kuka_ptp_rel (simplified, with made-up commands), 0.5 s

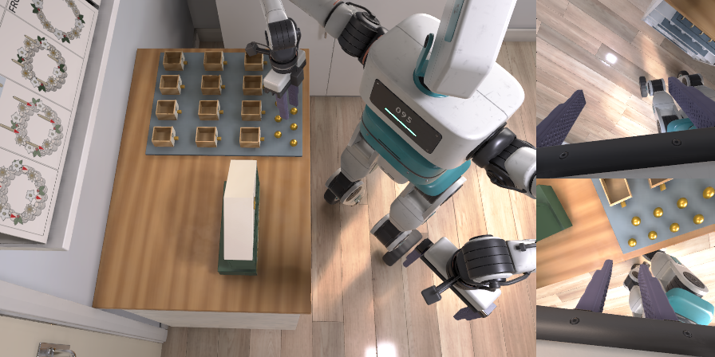R joints 128 79 -100 138 -62 95 -47, 275 -258 1067, 3 15 -99, -95 -32 -7, 40. L joints -16 130 39 103 131 -96 35, 376 315 1183, 0 0 -100, 0 -100 0, 128. Torso joints 379. Base. Camera 709 231 2126, -22 -32 -92, -77 64 -3

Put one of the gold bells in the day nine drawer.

R: PTP_REL {A1 -3.12, A2 20.17, A3 -0.67, A4 3.73, A5 -8.02, A6 4.24, A7 5.02}
L: PTP_REL {A1 0.08, A2 -0.04, A3 0.00, A4 0.06, A5 0.01, A6 -0.03, A7 0.03}
